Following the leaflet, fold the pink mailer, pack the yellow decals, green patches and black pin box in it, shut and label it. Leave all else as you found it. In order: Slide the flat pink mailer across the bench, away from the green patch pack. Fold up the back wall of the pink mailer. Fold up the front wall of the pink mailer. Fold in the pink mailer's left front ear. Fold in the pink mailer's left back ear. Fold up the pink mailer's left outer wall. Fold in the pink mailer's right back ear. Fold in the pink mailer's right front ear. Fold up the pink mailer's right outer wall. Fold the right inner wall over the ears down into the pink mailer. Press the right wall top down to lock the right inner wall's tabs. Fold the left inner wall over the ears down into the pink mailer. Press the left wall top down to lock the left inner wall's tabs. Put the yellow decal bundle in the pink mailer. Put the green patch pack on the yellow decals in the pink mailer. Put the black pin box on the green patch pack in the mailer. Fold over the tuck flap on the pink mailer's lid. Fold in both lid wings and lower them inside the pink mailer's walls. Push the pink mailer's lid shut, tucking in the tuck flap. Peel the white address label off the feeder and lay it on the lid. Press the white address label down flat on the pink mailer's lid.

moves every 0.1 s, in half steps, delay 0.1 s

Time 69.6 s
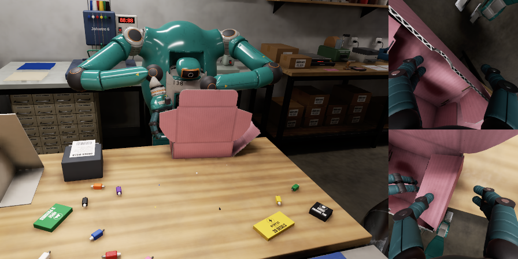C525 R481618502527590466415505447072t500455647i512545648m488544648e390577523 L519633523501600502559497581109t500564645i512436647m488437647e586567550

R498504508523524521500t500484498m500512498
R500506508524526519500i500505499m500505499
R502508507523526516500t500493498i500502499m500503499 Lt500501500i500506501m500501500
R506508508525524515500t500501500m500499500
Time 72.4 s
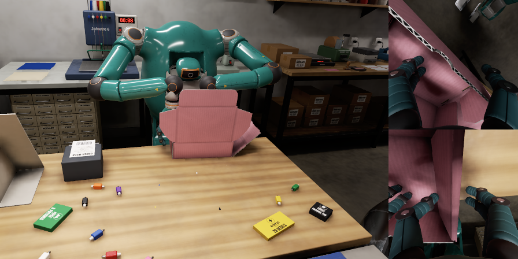C525 R484630505500600500403500477050t500464646i512530646m488531646e411584517 L519633523502600502559497581110t500564645i512437646m488438646e586567550

Ri500496499 Li500508502
Rt500506499i500497500m500497500
Ri500497500
Rt500506499m500497500
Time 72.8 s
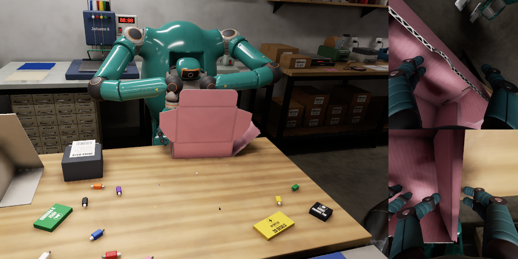C525 R484630505500600500403500477042t500467645i512526646m488526646e411584517 L519633523502600502559497581110t500564645i512437646m488437646e586567550

Rt500506499i500498500
Ri500498500m500498500
Rt500506499i500498500m500498500 Li500508503
Ri500498500m500498500
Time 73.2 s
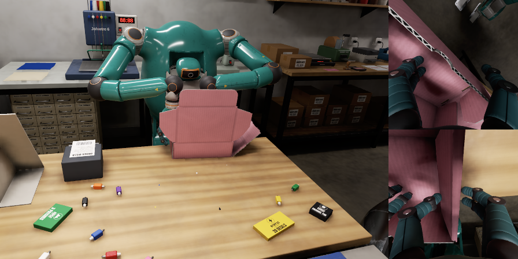C525 R484630505500600500403500477037t500470645i512523646m488524646e411584517 L519633523502600502559497581110t500564645i512437646m488437646e586567550

Ri500498500m500498500
Rt500505500i500498500m500498500
Rt500506499i500498500m500498500 Li500508502m500501500
Rt500507499i500497500m500497500
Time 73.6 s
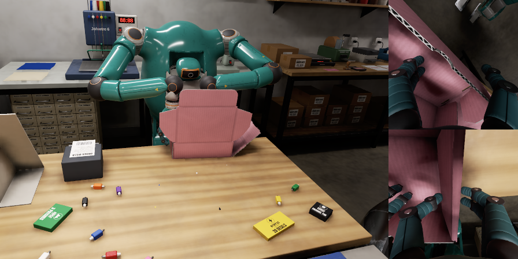C525 R484630505500600500403500477033t500472645i512521646m488522646e411584517 L519633523501600503559497581111t500564645i512437647m488436646e586567550

Rt500508498i500496499m500496499
Rt500508498i500496499m500496499
Rt500498501i500502501m500502501
Rt500501500i500501501m500501501 Li500507502
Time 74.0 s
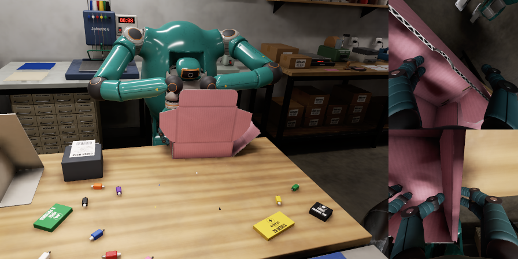C525 R484631505500600500403500477025t500475644i512517645m488518645e411584517 L519633523501600503559497581110t500565645i512437647m488437646e586567550

Rt500508498i500496499m500496499
Rt500516495i500490497m500490497
Rt500518494i500489496m500488496
Ri500491498
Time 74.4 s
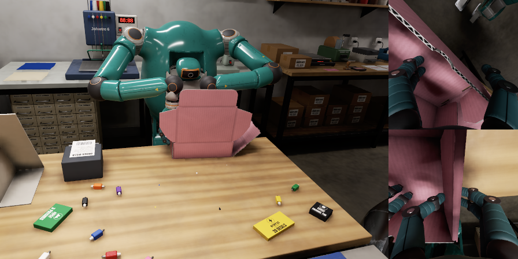C525 R484630505500600500403500477021t500477645i512515645m488515645e411584517 L519633523501600503559497581110t500565645i512437647m488437646e586567550

Rt500509498i500496499m500498500
Rt500514495i500491497m500494498 L503508503
Rt500517494i500490496m500492497 L503496503
Rt500521492i500486495m500489496 L501488502
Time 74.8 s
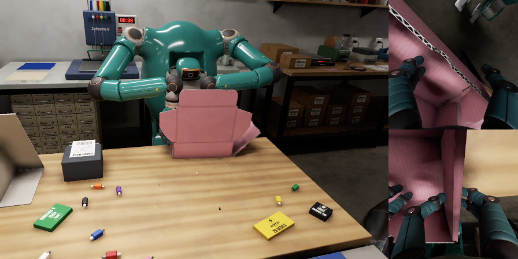C525 R484630505500600500403500477018t500478645i512514645m488513644e411584517 L519633523502600503559496581111t500565645i512437647m488437646e586567550

Rt500521491m500488496 L499482502i500506501
Rt500522491i500484494m500486495 L500484500i500498499
Ri500483493m500485494 Li500495498
Ri500484494 Li500494498
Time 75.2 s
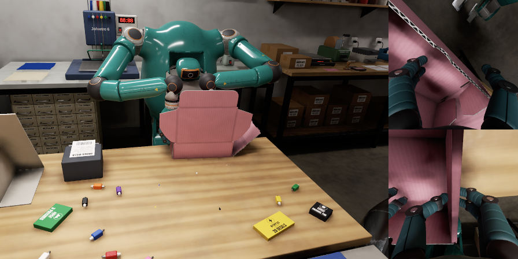C525 R484630505500600500403499477008t500485643i512511644m488510644e411584517 L519630523504600505559493580108t500565646i512442648m488437646e585565549

Li500496499
Rt500516493i500486495m500489496
hold
Ri500486494 L499488502
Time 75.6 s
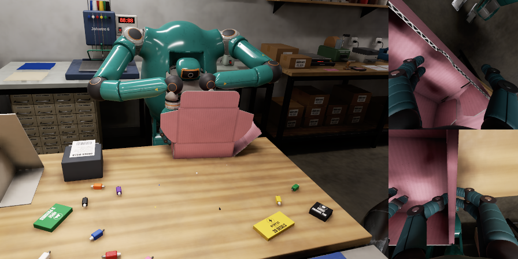C525 R484630505500600500403500477004t500487643i512509644m488507643e411584517 L519630523504600506559493580110t500564646i512437647m488437646e585565549

Rt500517492i500485494m500488496 L499464504
L497440503
L497424505
Rt500519491i500485493m500488494 L498428506
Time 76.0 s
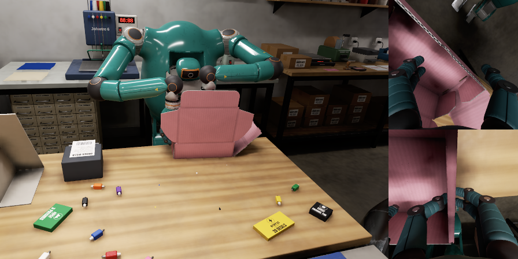C525 R484630505500600500403500477004t500486644i512508645m488507644e411584517 L519620524504600505559493580110t500564646i512437647m488437646e586561548

L501448504
L499472502
L500490500
L500498500
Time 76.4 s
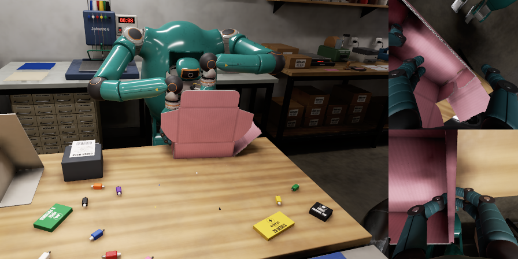C525 R484631505500600500403500477004t500486644i512508645m488506644e411584517 L519611525504600505559493580110t500564646i512437647m488437646e586555547

hold
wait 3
R499500502 L498502501
hold
hold
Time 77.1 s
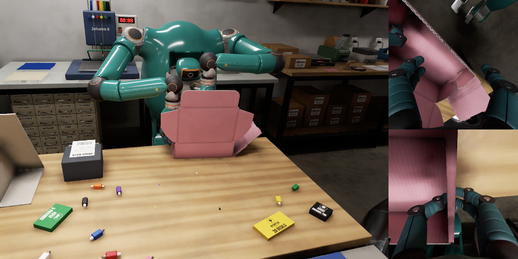C525 R484630505500600500403500477004t500486644i512508645m488506644e411584517 L519611525504600506559493580110t500564646i512437647m488437646e586555547

Rt500518492m500488495 L504498501499500502500t500498500i500501500m500501500
Rt500509497i500493497m500494498 L516492502497504505500t500496500i500502500m500502500
R500496500t500499500i500500501m500501500 L532482504493510511500t500491501i500506501m500506501
R502478501t500499500i500502500m500502500e498484493 L550474507490514516500t500498500i500501500m500502500
